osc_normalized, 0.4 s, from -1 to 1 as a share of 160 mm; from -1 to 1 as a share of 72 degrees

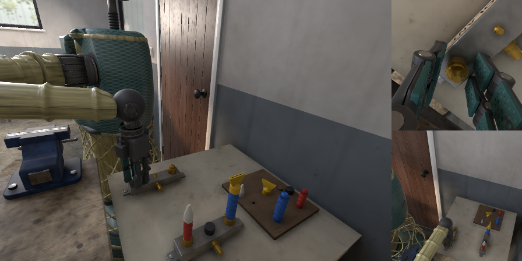R 555 -194 51, 0 0 -100, 97 25 0, 35. Base. Camera 1009 -400 434, -64 64 -41, 69 72 5

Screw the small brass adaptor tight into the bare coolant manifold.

[0.001, 0.001, 0.000, -0.002, -0.001, 0.623, 0.38, 0.000, 0.000, 0.000]
